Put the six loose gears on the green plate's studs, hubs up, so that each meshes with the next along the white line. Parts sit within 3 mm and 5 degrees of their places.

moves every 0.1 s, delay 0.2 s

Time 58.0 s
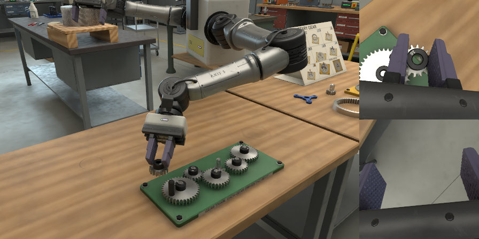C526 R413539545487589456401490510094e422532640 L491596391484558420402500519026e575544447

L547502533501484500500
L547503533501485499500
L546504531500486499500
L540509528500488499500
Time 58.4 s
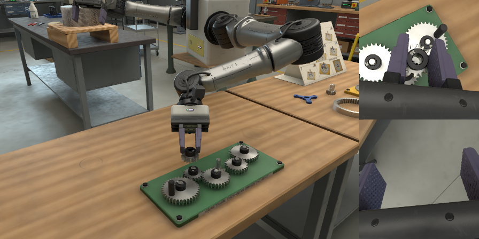C526 R413539545487589457401490510094e422532640 L510596404502558418400499497026e586538451

L532515522501491500500
L520518514501494500500
L509517506
L502511502
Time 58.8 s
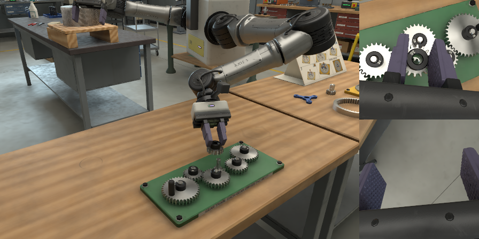C526 R413539545487589457401490510094e422532640 L525600414514558420402499482026e591534454

hold
hold
hold
L499501500
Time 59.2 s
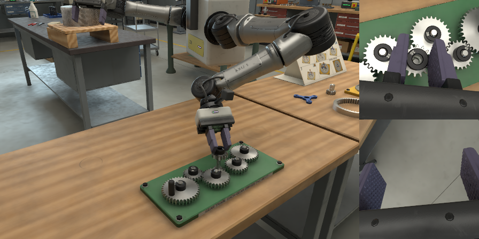C526 R413539545487589457401490510094e422532640 L527604415516558420402500480026e590535453

L498502499
L498504499
L499505500
L500506500
L501506500
